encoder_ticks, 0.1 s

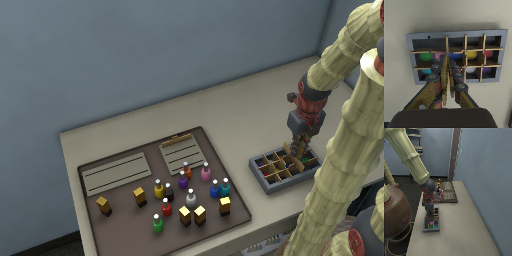R joints -6 1 40 112 -1 27 165, 437 38 100, 0 -1 -100, -36 93 -1, 2. Torso joints 254. Base. Camera -234 344 1011, 65 2 -76, -1 -100 -3
1985,2060,2504,3324,2036,2351,3927,2,254,0,0,2048

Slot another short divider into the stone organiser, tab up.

1985,2065,2509,3323,2036,2343,3928,0,254,0,0,2048
